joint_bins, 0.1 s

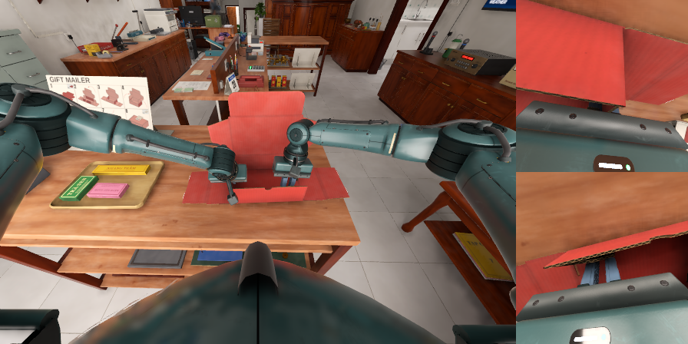R joints 85 26 -101 83 101 -77 51, 468 -93 28, -20 11 -97, -3 99 12, 12. L joints 97 23 -123 102 56 -58 97, 520 91 23, 49 2 -87, -3 100 0, 3. Torso joints 375. Base. Head 0 46. Camera 109 0 485, 70 0 -71, 0 -100 0

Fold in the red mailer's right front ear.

129 128 129 123 128 127 124 28 128 128 128 128 128 128 128 5 128 128 128 128 128 128
